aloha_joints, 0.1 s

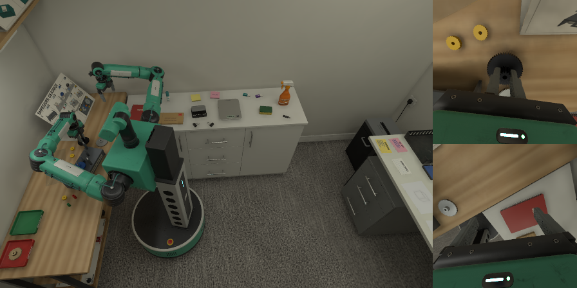R joints 115 79 -90 111 -77 111 -141, 458 -463 214, 0 0 -100, -8 -100 0, 110. L joints 104 -6 -106 74 108 -78 77, 563 -164 59, 0 0 -100, 0 -100 0, 19. Torso joints 518. Base. Camera -552 720 1406, 13 -60 -79, -98 -20 0
[1.820, -0.111, -1.843, 1.292, 1.892, -1.361, 1.339, 0.17, 1.999, 1.379, -1.564, 1.936, -1.337, 1.931, -2.465, 1.00, 0.518, 0.000, 0.000, 0.000]

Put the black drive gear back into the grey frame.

[1.898, -0.100, -1.793, 1.280, 1.952, -1.432, 1.321, 0.00, 1.998, 1.380, -1.564, 1.938, -1.337, 1.929, -2.465, 1.00, 0.519, 0.000, 0.000, 0.000]
